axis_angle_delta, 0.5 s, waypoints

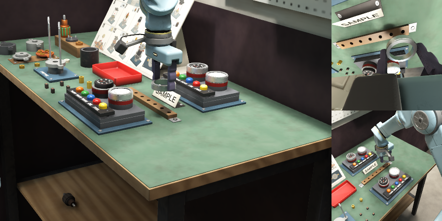R 588 -71 85, 1 0 -100, -2 -100 0, 57. Camera -102 -1145 496, 52 78 -36, 84 -55 3

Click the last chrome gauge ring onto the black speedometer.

position: -7.3 9.3 1.7; rotation: 0.34 0.86 0.38 0.3; gripper: 4.8
